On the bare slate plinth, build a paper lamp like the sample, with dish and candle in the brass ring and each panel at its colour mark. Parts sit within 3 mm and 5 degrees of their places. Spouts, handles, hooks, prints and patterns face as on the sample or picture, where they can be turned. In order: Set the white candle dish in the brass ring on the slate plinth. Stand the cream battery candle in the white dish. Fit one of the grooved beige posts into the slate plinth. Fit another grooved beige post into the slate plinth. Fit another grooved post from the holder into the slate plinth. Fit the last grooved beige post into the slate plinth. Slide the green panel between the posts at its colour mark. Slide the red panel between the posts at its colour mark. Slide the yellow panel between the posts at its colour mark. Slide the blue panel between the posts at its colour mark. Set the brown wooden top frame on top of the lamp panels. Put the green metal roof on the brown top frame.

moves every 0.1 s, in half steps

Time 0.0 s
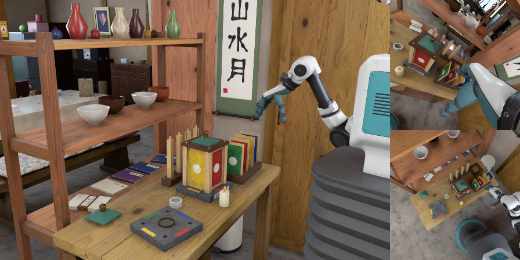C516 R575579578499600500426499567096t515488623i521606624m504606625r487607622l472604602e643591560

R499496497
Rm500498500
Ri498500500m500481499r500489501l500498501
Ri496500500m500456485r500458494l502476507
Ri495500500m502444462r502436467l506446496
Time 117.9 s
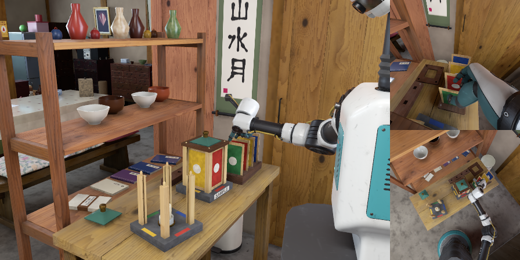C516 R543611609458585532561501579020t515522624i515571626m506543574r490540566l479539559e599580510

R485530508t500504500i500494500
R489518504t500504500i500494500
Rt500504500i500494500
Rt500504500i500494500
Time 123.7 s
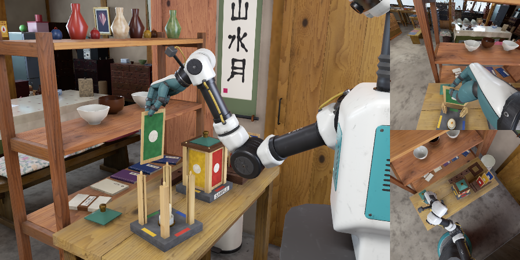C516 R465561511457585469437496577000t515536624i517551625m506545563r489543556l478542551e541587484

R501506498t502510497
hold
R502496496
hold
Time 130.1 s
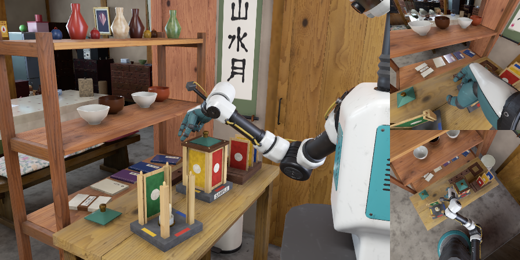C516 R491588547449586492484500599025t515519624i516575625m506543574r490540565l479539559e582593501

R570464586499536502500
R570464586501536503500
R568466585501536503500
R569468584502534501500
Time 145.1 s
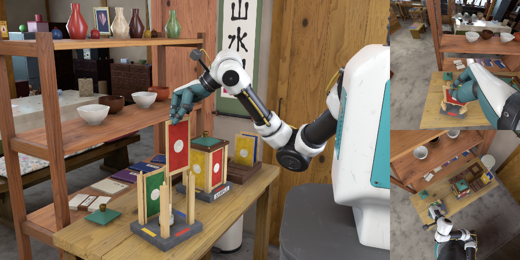C516 R484562493461586467437501578000t516536624i517550625m506545563r490543556l478542551e573581484

R499506493501498503500
R498504495
R499512497
R500522496
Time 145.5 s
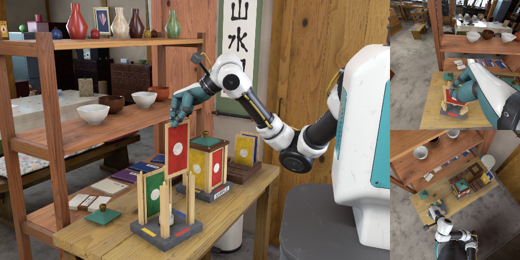C516 R484565492460586467437500577000t516536624i517550625m506545563r490543556l478542551e575582484

R500520496
hold
hold
hold
hold
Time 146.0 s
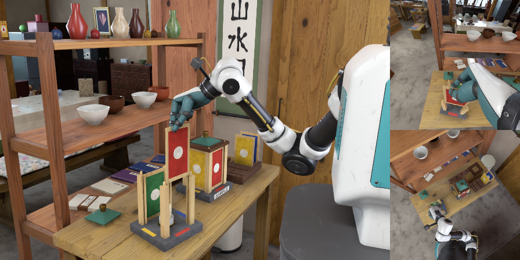C516 R484567492460586467437500577000t516536624i517550625m506545563r490543556l478542551e576583483

R499496497
R501498498
R501502498
R499506497
R499504497
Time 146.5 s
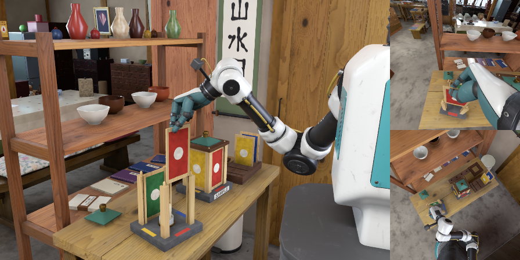C516 R484568492460586467437500577000t516536624i517550625m506545563r490543556l478542551e577583483

hold
hold
hold
hold
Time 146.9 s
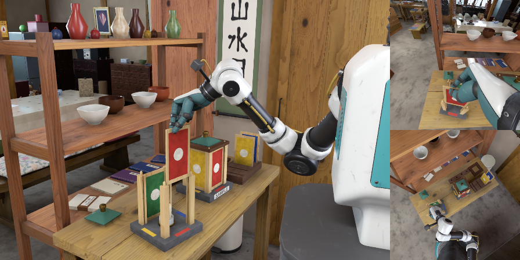C516 R484568492460586467437500577000t516536624i517550625m506545563r490543556l478542551e578583483

R499500497
R499502497
R499502497
hold
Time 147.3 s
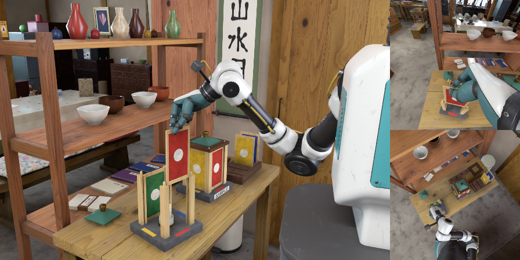C516 R484569493460586467437500577000t516536624i517550625m506545563r490543556l478542551e578584482

R499498497
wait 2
R499512497
R499528497
R500550496
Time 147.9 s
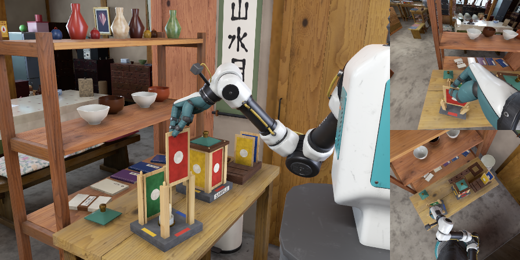C516 R484572493460586467437500577000t516536624i517550625m506545563r490543556l478542551e579585481

R500562496
R500572496503500499500
R500574496
R500576496
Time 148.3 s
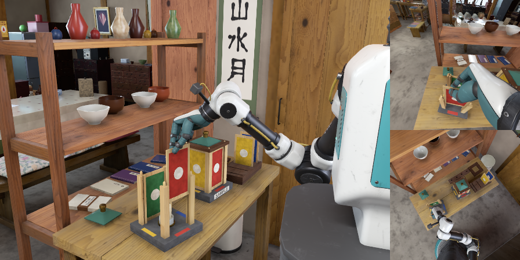C516 R484585492460586468437500577000t516536624i517550625m506545563r490543556l478542551e584591475

R500578496502502501500
R500576496
R500576496
R499566497
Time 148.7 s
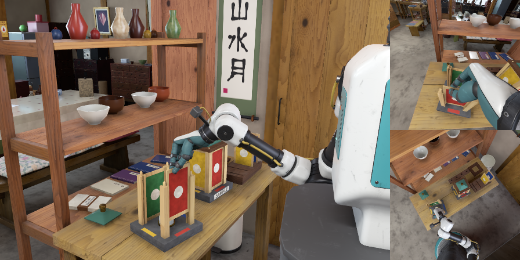C516 R484599492460586468437499578000t516536624i517550625m506545563r490543556l478542551e588596466

R499556497
R499538497
R499524497
hold
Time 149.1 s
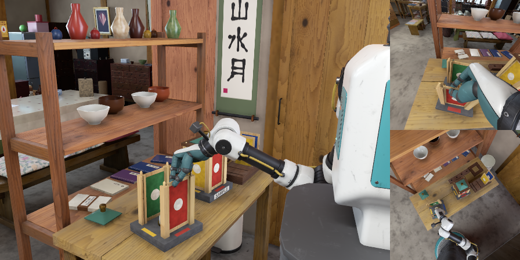C516 R484610492460586468437499578000t516537624i517550625m506545563r490543556l478542551e590599462

hold
R501496498
hold
hold
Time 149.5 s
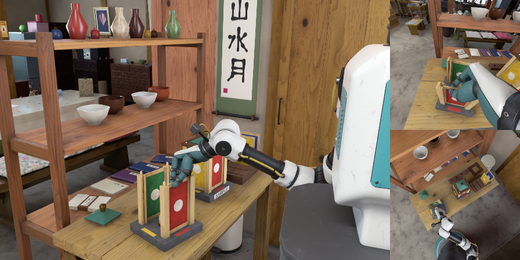C516 R484610492460586469437499578000t516537624i517550625m506545563r490543556l478542551e590599461

R499498497
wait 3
R499496497t502511497i501495498
R499494497t500504499i500498500
Rt500499500i500501500
R499490497t500497500i499503501
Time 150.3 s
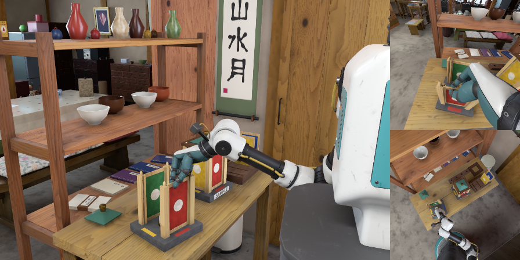C516 R484610492460586469437499578000t515535625i517550625m506545563r490543556l478542551e590599461

R501476498t500496499i499506501
R503458504503504499500t501484499i498522500m500499505r500499502l501498502
R514446527503514499500t500479500i498526500m500500506r500498506l500499503
R525446550502526496500t500486500i499521499m500500506r500499504l501498506
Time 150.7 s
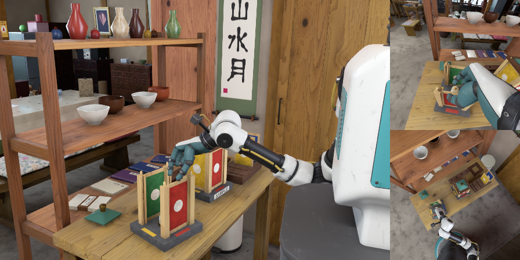C516 R486603495458586472442498581024t516518624i515571626m506544568r490541560l478540553e590597465

R534456569502534496500t499497500i499509499r500499503
R537468575503538495500i500501499m500499505r500500502l500500503
R538478578503538495500m500499505l500500502
R537482575503538495500r500500502l500500502
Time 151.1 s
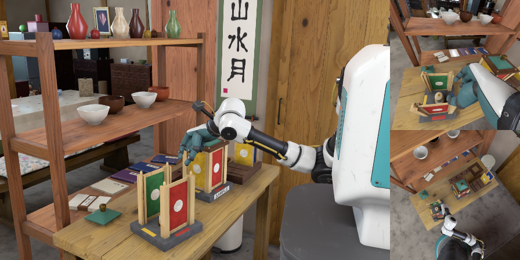C516 R493597511456588484464499593025t515519624i515575625m506543573r490541562l478540558e594589476

R536484577501540494500r500500502
R535484576501540494500r500500502
R535482576501540494500r500500502
R536484577503538495500
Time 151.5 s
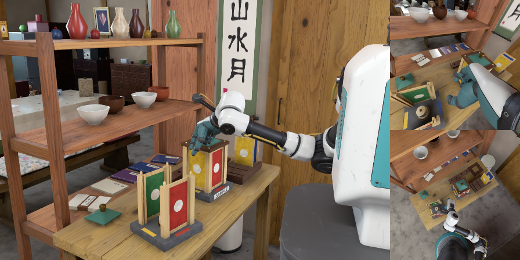C516 R500595527456590496490500600025t515519624i515575625m506543574r490541565l478540559e596583483

R536482577503538495500
R536484577501538494500r500499501
R534484574498538495500
R532484573498536495500
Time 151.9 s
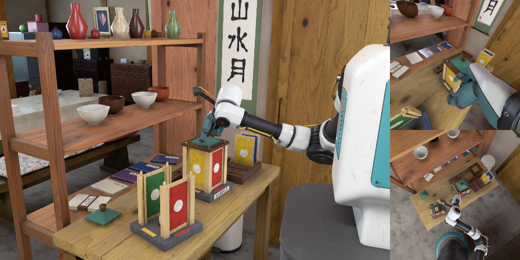C516 R507592543460591506516500599025t515519624i515575625m506543574r490540566l478540559e595578488

R527486559500532496500
R522488546500526496500
R515492529502516496500
R509492518501510498500
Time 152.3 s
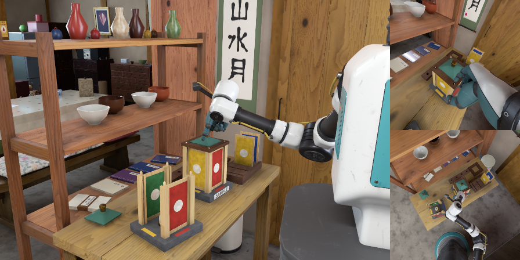C516 R511590552464592512530500595025t515519624i515575625m506543574r490540566l478540559e590576490

R504496506
hold
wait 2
R501496498 B500499500
B499495500
